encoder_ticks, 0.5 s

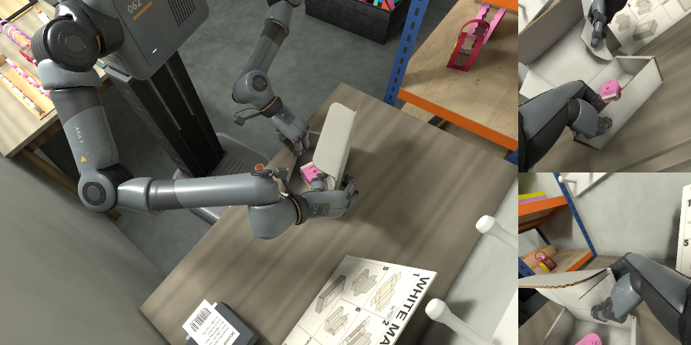R joints 27 41 -32 92 90 -40 22, 618 -71 157, -17 82 -54, 98 21 1, 35, tips 16 11 123, 25 64 124, 6 62 124, -13 40 67. L joints 27 36 -78 113 -14 -76 89, 449 4 55, 17 -3 -99, -99 4 -17, 0, tips 18 -40 122, 24 -55 124, 6 -50 123, -14 -43 56. Torso joints 687. Base. Camera 741 -409 869, -37 32 -87, 82 55 -15
2357,2513,1687,3091,3067,1598,2299,35,16,11,123,25,64,124,6,62,124,-13,40,67,2350,2459,1165,3338,1887,1182,3063,0,18,-40,122,24,-55,124,6,-50,123,-14,-43,56,687,0,0,2048

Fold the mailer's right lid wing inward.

2382,2503,1677,3065,3060,1586,2324,25,17,13,123,25,55,125,6,52,125,-13,40,67,2348,2455,1161,3319,1890,1194,3067,0,22,-69,107,23,-38,117,6,-35,115,-14,-43,56,686,0,0,2048
